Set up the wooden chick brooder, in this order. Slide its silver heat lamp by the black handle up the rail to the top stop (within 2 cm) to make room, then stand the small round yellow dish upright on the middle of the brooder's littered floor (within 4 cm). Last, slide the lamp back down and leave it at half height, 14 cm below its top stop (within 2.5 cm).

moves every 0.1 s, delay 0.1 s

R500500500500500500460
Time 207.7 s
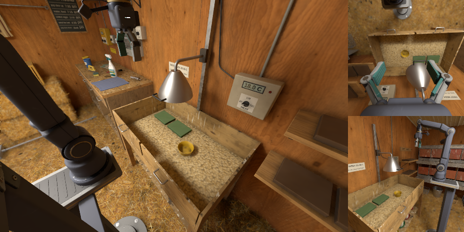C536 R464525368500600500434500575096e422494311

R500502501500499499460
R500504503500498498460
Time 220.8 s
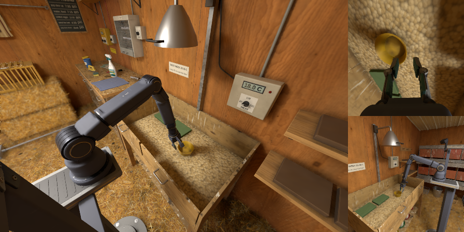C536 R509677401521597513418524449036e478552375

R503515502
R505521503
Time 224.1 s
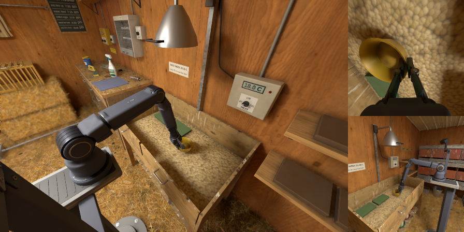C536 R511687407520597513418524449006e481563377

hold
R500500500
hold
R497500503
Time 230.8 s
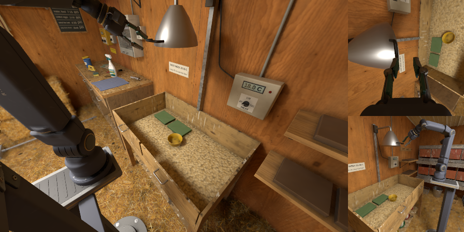C536 R469515404569558544456581461036e428495305

R522501514
R517505511
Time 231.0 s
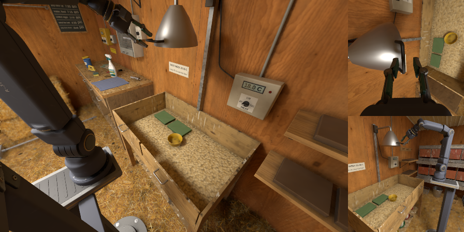C536 R473514408569558544456581461036e428494309

R511505507
R505503504
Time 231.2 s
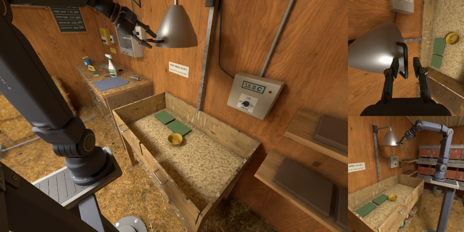C536 R477515410569557544457581462036e428494311

hold
hold
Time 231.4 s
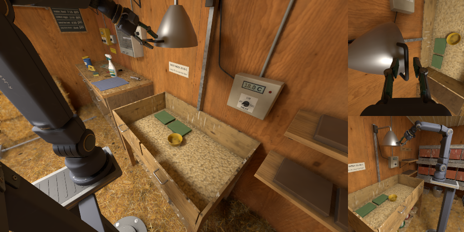C536 R478516410569557544457582462036e428494312

hold
R500500500501500500464
hold
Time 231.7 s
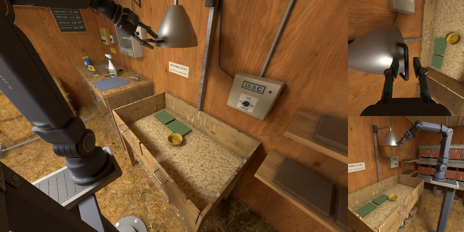C536 R478516410569557544457582462036e428494312

R500500500500500500500
hold
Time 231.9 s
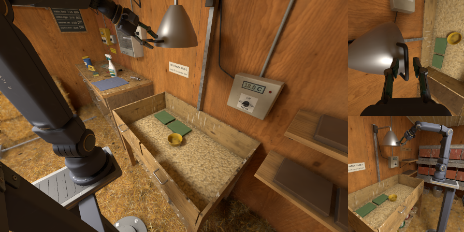C536 R478516410569557544457582462036e428494312

hold
hold
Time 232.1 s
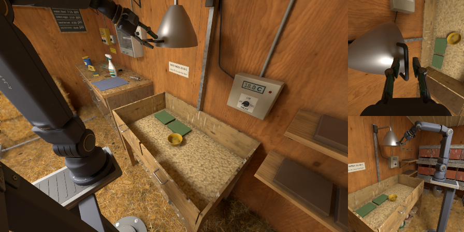C536 R478516410569557544457582462029e428494312

hold
hold
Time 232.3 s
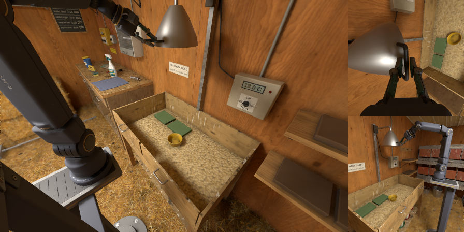C536 R478516410569557544457582462013e428494312

hold
hold
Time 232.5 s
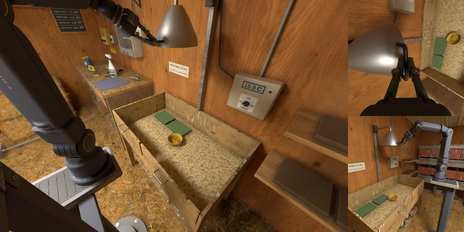C536 R477516410569557544457582462009e428494312

hold
hold
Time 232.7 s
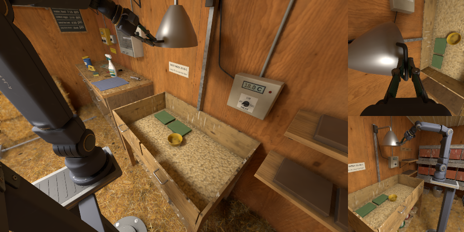C536 R477516410569557544457582462009e428494312

R500501500
R500504500
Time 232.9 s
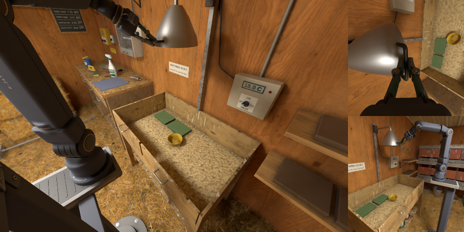C536 R477516410569557544457582462009e428494312

R500510500
R500518500
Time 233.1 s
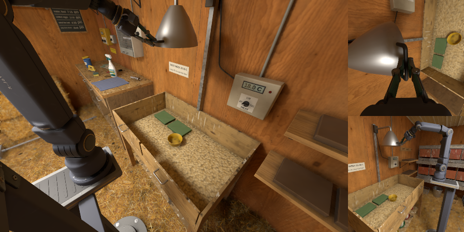C536 R477517410569557544457582462009e428494312

R500525500
R500532500
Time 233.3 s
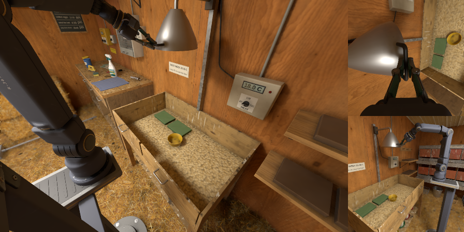C536 R477520410570556545458582462009e428494311

R500538500
R500542500
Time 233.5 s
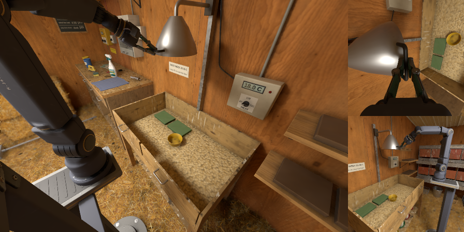C536 R477527410570556545458583463009e428494311

R500542500
R500540500
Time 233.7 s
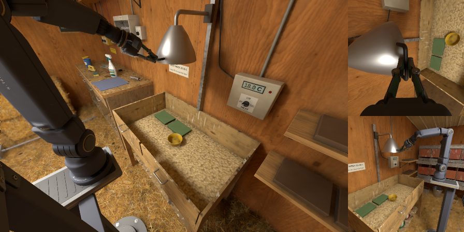C536 R478535410570556545458583463009e428494311

R500536500
R500530500
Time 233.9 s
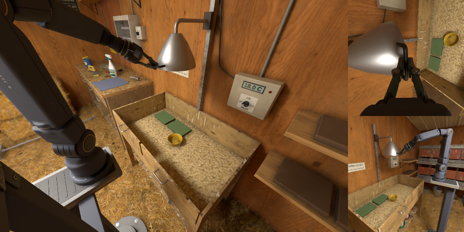C536 R478543410570556545458583463009e428494312

R500522500
R500515500
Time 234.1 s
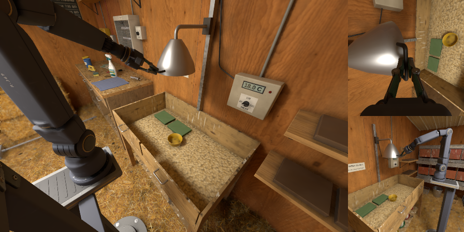C536 R477548410570556545458583463009e428494314

R500510500
hold
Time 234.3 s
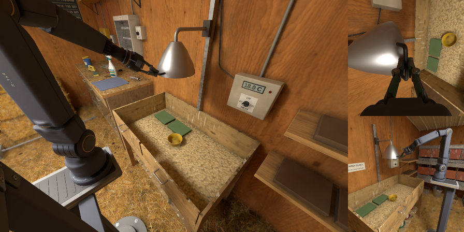C536 R477550410570556545458583462009e428494315

R500504500
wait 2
R500503500499500501527
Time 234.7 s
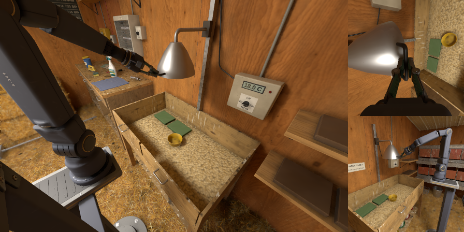C536 R477551410570556545458582462009e428494315

hold
hold
hold
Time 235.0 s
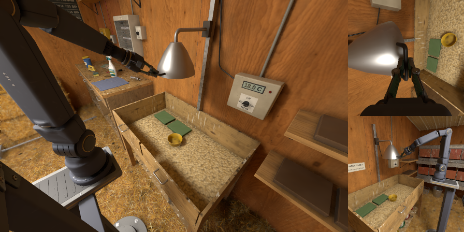C536 R477551410570556545458582462009e428494315

R500503500
hold
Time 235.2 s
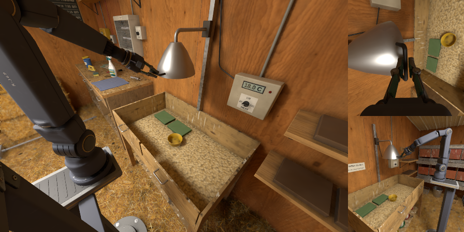C536 R477551410569557544457582462015e428494316

hold
hold
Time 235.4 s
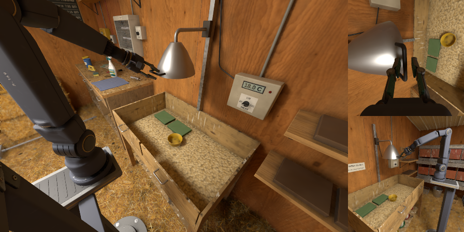C536 R477552410569557544457582462031e428494316

hold
hold
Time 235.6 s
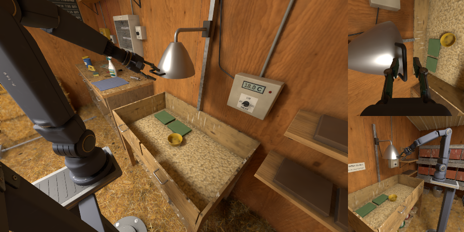C536 R477552410569557544457582462036e428494316

R499499499
R496497497
R491493494
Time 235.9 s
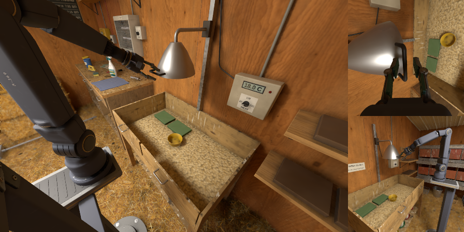C536 R477551410569557544457582462036e428494315

R485488491
R480483488
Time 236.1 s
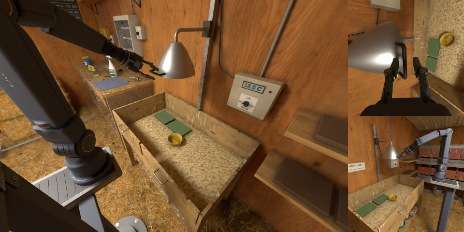C536 R476550409569557544457582462036e427494313

R475480485e503502478
R475479484
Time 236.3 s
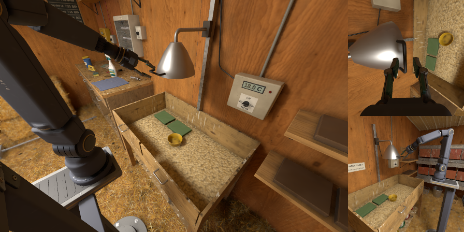C536 R471546406569557544457582462036e427494309

R478482486
R484487490
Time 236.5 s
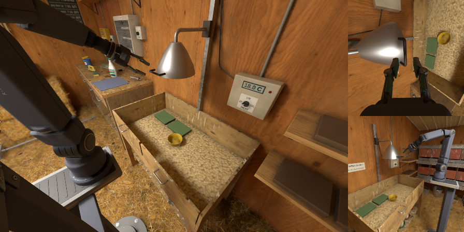C536 R465542403569557544457582462036e428495304

R489491494e496501493
R494495497e495501496
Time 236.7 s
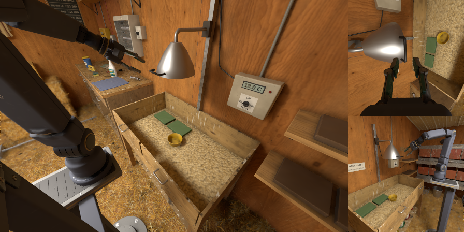C536 R462539400569557544457582462036e428495301

hold
R500500500
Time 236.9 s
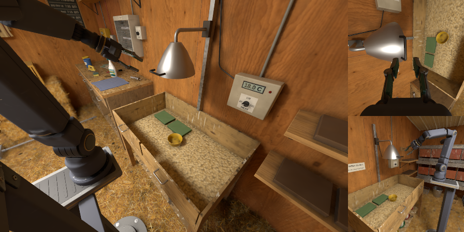C536 R460537399569557544457582462036e427495300

hold
hold
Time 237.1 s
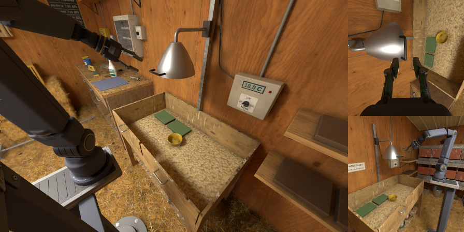C536 R460537399569557544457582462036e427495300

hold
hold
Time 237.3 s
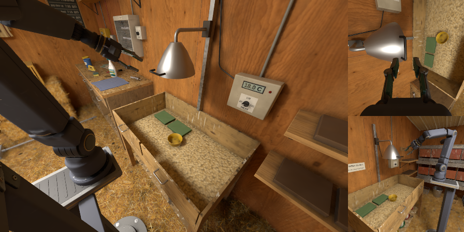C536 R460537399569557544457582462036e427495300

hold
hold
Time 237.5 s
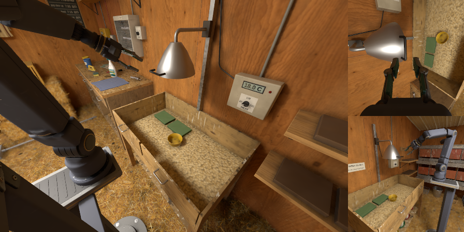C536 R460537399569557544457582462036e427495300

hold
hold
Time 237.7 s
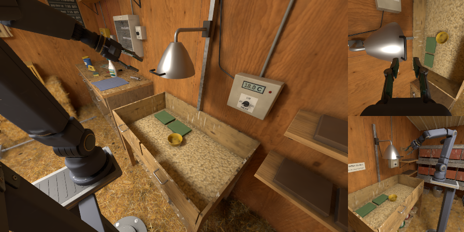C536 R460537399569557544457582462036e427495300

done
